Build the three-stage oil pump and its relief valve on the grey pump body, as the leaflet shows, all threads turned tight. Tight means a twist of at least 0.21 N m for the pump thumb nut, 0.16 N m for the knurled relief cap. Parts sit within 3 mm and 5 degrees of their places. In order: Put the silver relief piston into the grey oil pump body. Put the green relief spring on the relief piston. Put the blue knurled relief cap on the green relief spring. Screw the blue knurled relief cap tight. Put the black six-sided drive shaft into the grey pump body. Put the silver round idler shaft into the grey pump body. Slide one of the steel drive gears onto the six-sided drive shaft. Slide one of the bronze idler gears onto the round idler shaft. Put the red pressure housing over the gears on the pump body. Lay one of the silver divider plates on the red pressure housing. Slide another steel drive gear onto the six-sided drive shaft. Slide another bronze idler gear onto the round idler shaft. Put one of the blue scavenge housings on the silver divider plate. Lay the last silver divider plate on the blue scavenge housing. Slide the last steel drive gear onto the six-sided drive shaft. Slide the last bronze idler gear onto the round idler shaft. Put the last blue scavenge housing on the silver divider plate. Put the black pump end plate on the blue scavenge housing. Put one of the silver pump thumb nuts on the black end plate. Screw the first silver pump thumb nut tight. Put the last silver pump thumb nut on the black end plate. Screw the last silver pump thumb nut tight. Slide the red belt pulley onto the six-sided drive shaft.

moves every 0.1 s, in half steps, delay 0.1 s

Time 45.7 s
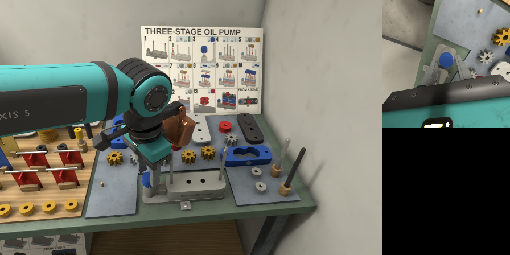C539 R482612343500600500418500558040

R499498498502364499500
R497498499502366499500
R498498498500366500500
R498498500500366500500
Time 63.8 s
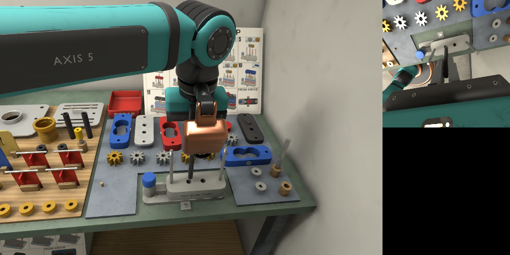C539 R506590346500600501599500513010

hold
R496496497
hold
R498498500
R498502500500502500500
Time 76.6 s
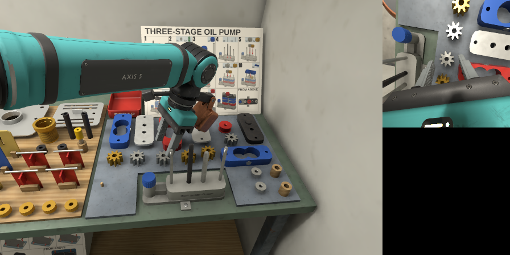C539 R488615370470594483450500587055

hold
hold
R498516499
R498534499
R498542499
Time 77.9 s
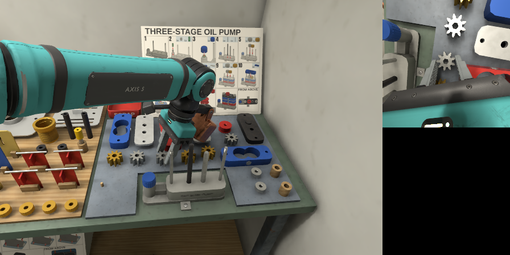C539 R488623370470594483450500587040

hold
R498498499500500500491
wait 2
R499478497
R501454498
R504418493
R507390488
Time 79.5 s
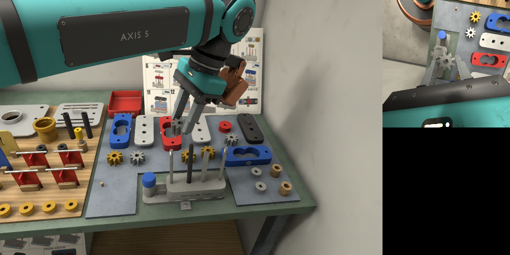C539 R502579350471594484450499586040

R528500459
R513518478498498499500
R502518492
hold
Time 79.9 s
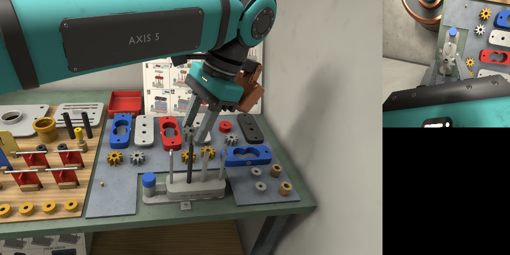C539 R505582346471594483449500586040

hold
hold
R500506500
R500514500
R500524500
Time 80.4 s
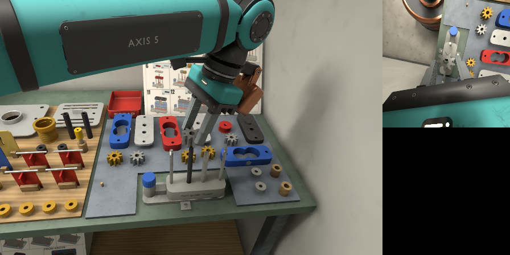C539 R505583346471594483449500586040

R498532499
R498540499
R498544499
R498538499
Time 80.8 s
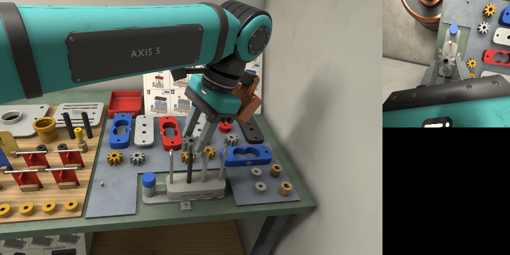C539 R506589346471594482449500586040

R498528499
R498514499
hold
hold
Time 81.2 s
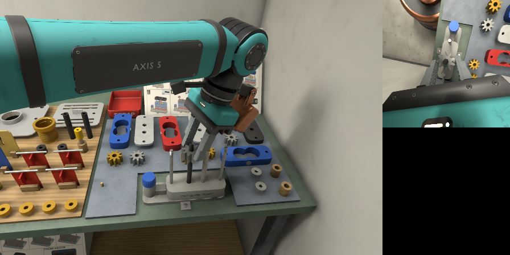C539 R506594346471594482449500586040

hold
R498514499
R498532499
R498550499
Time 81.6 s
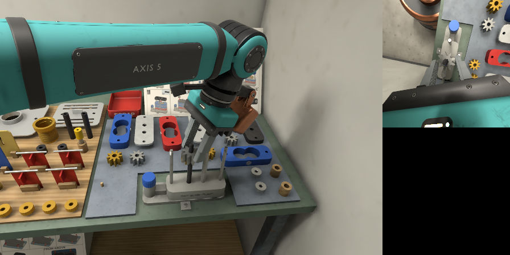C539 R505597346471594482449500586040

R498556499
R498560499
R498560499
R498550499
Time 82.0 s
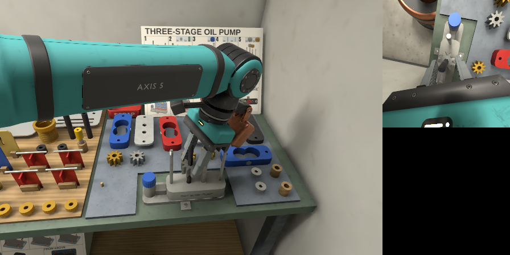C539 R506608346471594482449500586040

R498536499
R498518499
hold
hold
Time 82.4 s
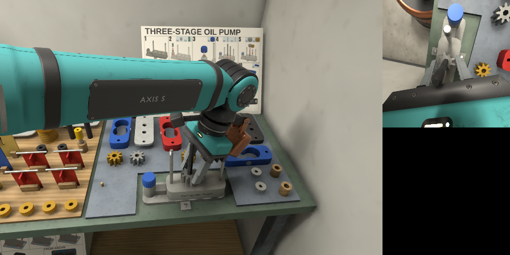C539 R506613346471594482449500586040

hold
R498498499500500500510
R498498499500500500508
hold
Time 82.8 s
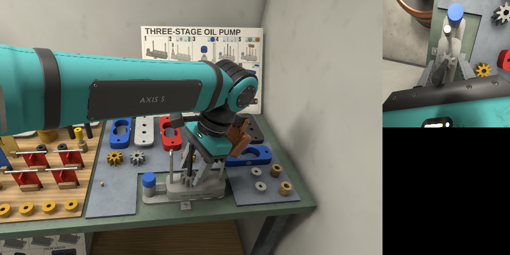C539 R505613346471594482449500586048

hold
hold
hold
R498474499
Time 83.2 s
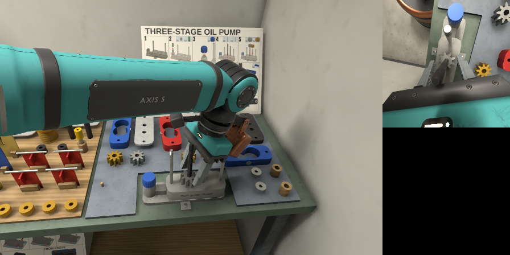C539 R506613346471594482449500586048

R497448501
R497408501
R497380505501500498500
R499368513503504495500
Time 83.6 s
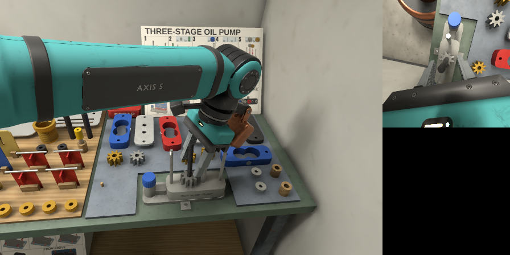C539 R505597347472594483449500586048

R497378524505506491500
R497414540507510488500
R495454553509514484505
R496508569512518479500
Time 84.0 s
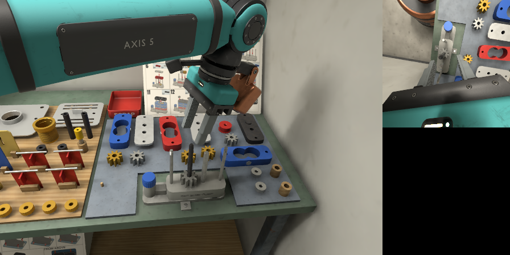C539 R505583353477597488454500589053

R496552577514520473500
R496592582512520470500
R496616577511520470500
R497622561510516476500
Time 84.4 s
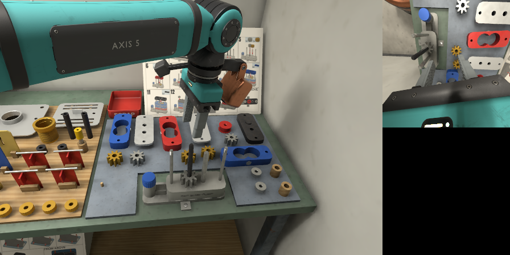C539 R505596367493600496465501594053

R497612542508512484500
R497586520505506491500
R498560508
R497532501
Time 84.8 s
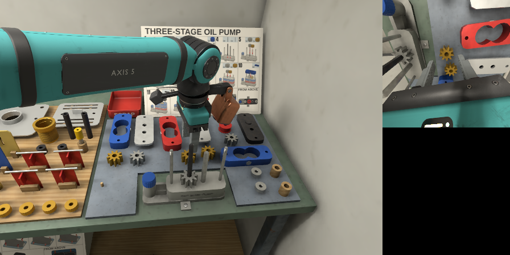C539 R505613372499600500470500595053

hold
hold
hold
R501516498
R501532498
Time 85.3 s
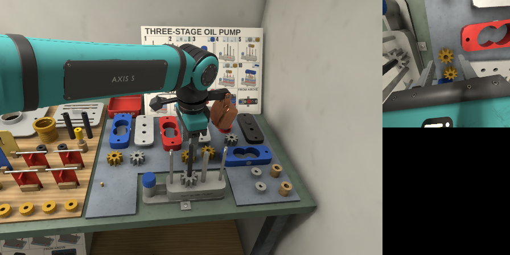C539 R505615372500600500470500595053

R501540498
R499534497
R499518497
R498508499
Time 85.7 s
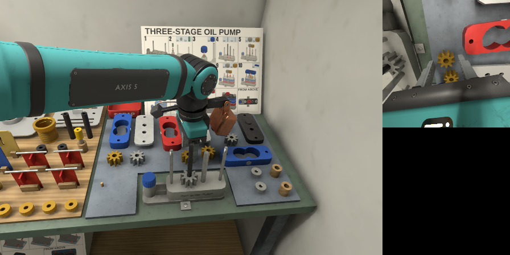C539 R505622372500600500470500595053

R498500499
hold
R499498497501500498479
hold
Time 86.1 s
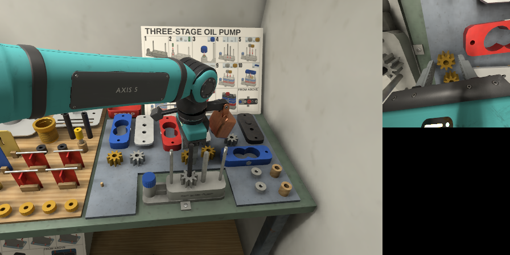C539 R505623372500600500470500595043

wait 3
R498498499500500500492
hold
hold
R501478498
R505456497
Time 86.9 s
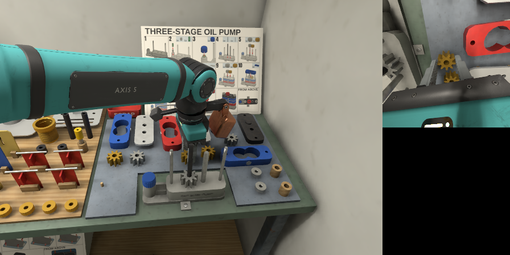C539 R505622372500600500470500595040

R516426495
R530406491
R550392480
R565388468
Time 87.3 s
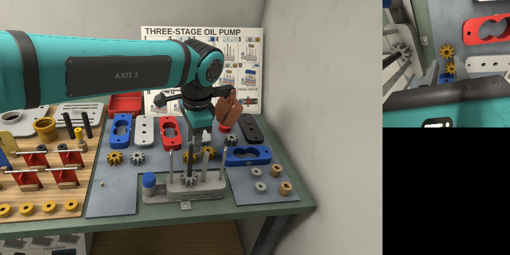C539 R510607371500600500470500595032

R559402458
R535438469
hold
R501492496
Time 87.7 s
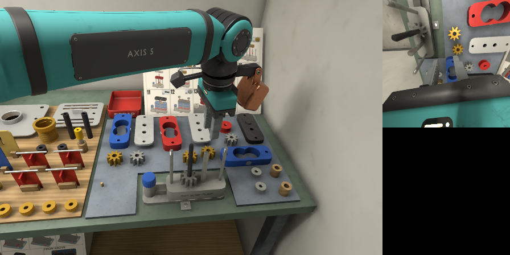C539 R518595366500600500470500595032

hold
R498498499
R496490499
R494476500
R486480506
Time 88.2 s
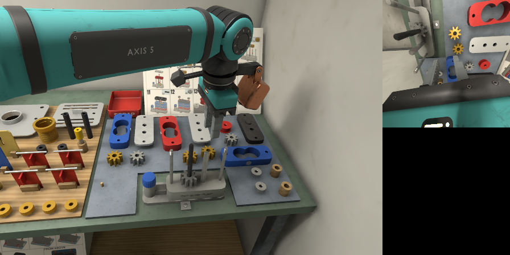C539 R517593366500600500470500595032

R473502512500502500522
R460540519
R452574525500504500500
R453590525500504500500
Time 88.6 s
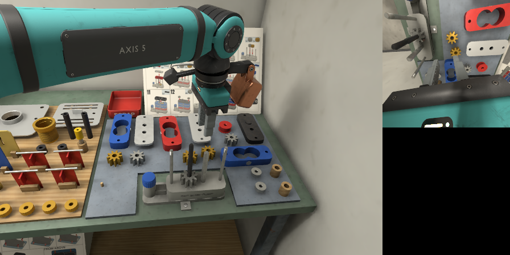C539 R512599369500600500471500596032

R458592521
R471576512
R484556506
R493532502
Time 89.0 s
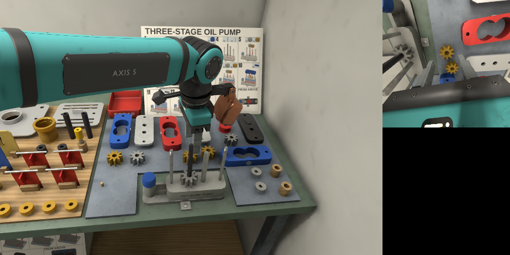C539 R506613372500600500472500596054

hold
R498502499
hold
hold
R499514498500502500500
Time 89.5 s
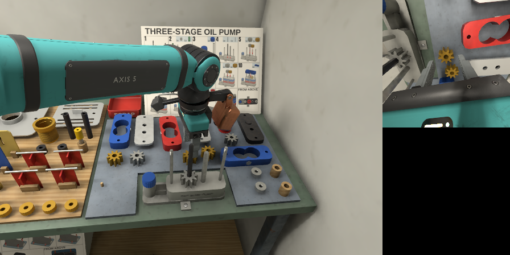C539 R506615372500600500472500596054

R499530498
R499540498
R499534498
R499520498
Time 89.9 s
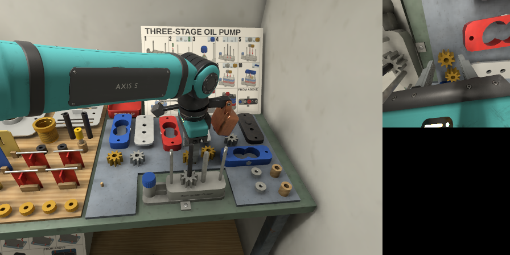C539 R506621372500600500473500596054

hold
hold
hold
R498498499499500502478
hold
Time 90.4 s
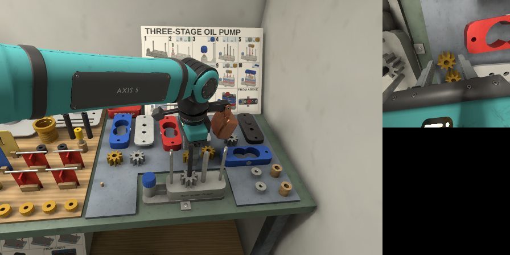C539 R506623372500600500473500596054

hold
hold
hold
R500498500501500498492
hold
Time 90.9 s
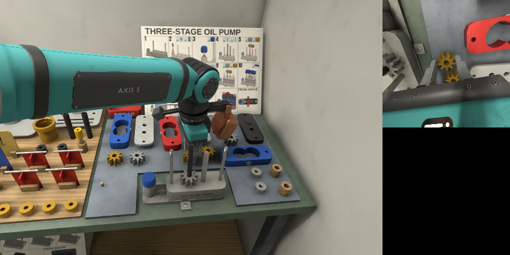C539 R506623372500600500473500596040

hold
hold
R501478498
R503456497
R516426494
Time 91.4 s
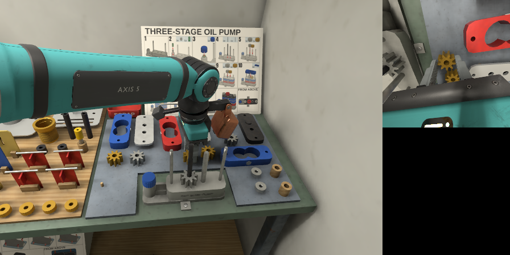C539 R506618372500600500473500596040

R532404488
R553390480
R565384466
R563384447500498500500
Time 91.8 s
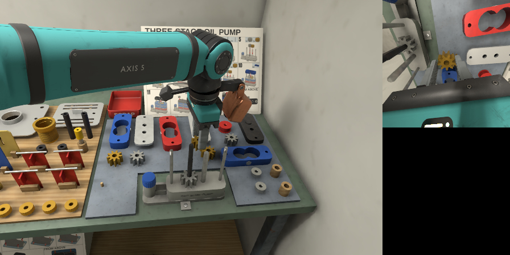C539 R514602369500600500473500596040

R547388428
R513402416500498500500
R485424415
R466462424
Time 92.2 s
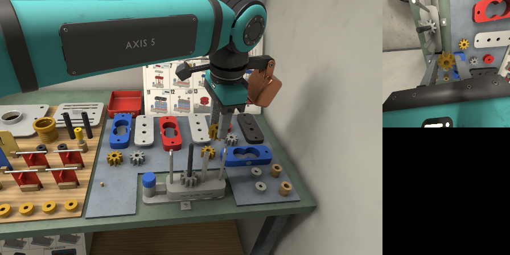C539 R519585355500600501472499596040

R462496439
R471520463
R484528483
R493520494
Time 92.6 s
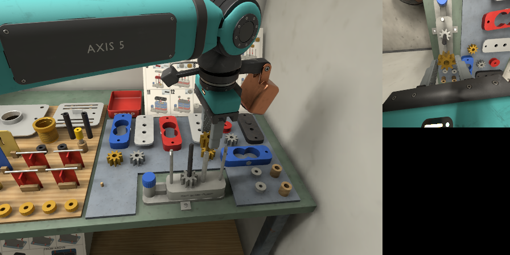C539 R514587347500600500472500596040

hold
hold
hold
R498498499
hold
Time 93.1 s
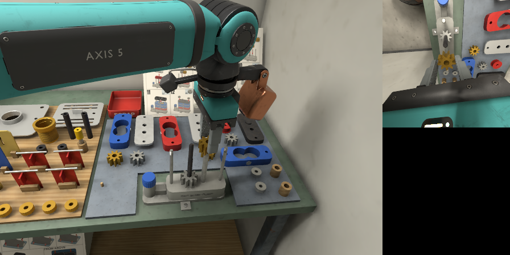C539 R514588347500600500472500596040

R496506499
R496512499500498500500
R496520499
R498526499
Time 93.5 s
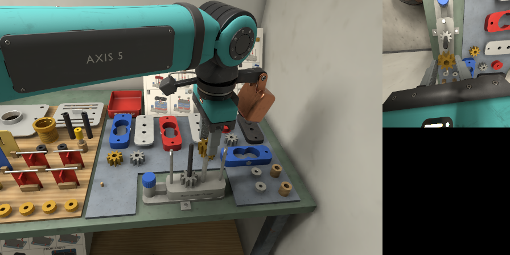C539 R514590347500600500471500596040

R498540499
R498554499
R498564499
R498564499
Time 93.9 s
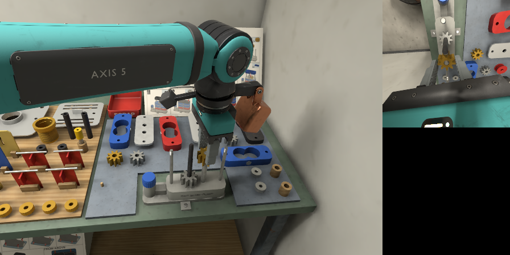C539 R514601347500600500471500596040

R498554499
R496542499
R496532499
R498528499
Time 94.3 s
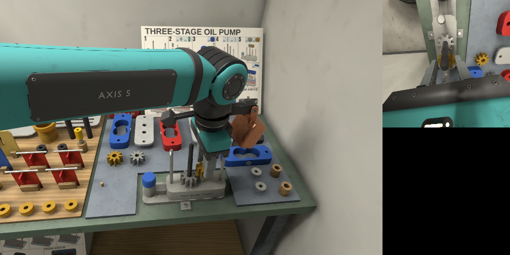C539 R514609347500600500471500596040

R499524498
R499522498
R498514499
hold
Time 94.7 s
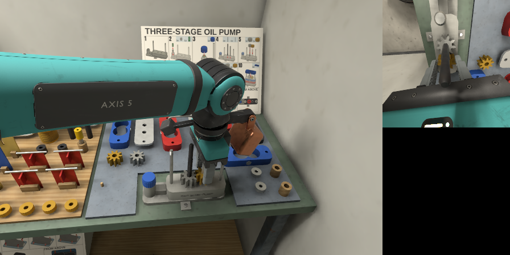C539 R514613347500600500471500596040

R498498499
hold
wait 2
R498498499500500500511
hold
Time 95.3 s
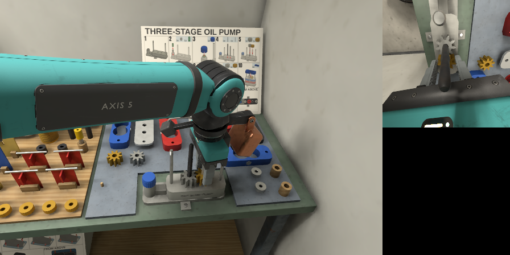C539 R514613347500600500471500596040

hold
hold
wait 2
R498478499
R498456499
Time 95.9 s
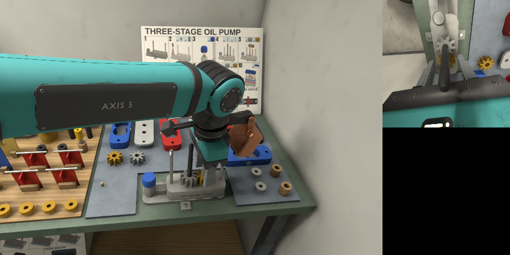C539 R514611347499600500471500596051

R498422499
R498400499500502500500
R499392510500508500500
R497404524500518500500
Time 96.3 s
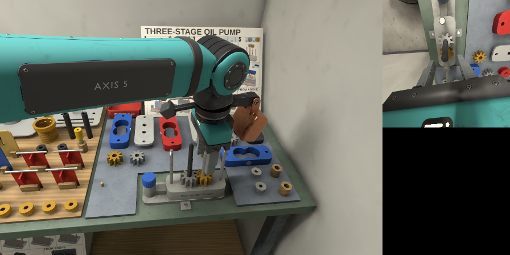C539 R514595348500600500474500597051

R495432548500534500500
R491462570500552500500
R486496591500572500500
R479522606500588500510
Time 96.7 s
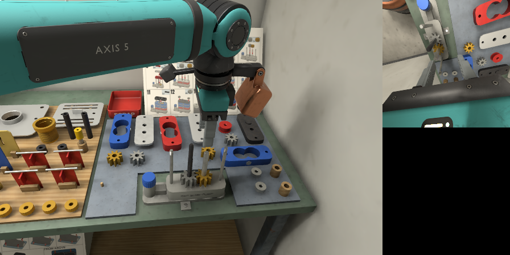C539 R512589361500600500508500600051

R467540610500598500500
R458550608500602500518
R447554599500604500500
R442558590500602500500
